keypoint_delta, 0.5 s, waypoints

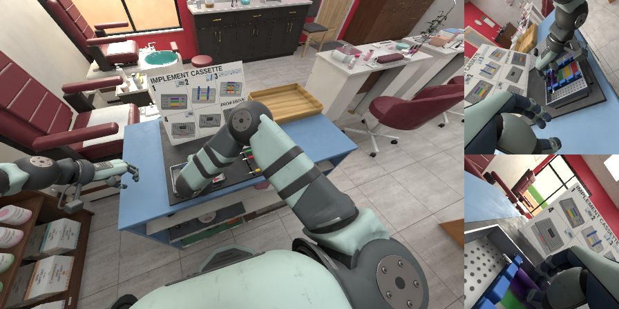R -157 558 350, -14 92 38, -29 -40 87, 11, tips 12 26 104, 20 50 106, 5 50 105, -8 35 50. L -327 452 222, 0 100 0, -64 0 -77, 22, tips 12 -22 105, 20 -57 105, 6 -57 106, -8 -34 55. Base. Camera 595, 0 81 59, 100 0 0

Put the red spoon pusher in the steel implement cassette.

R502479501502502496499499504t500501500i500503500m500502500r500499503 L500500500497500496503500503t500500500i500500500m500500500r500500499 B500500500
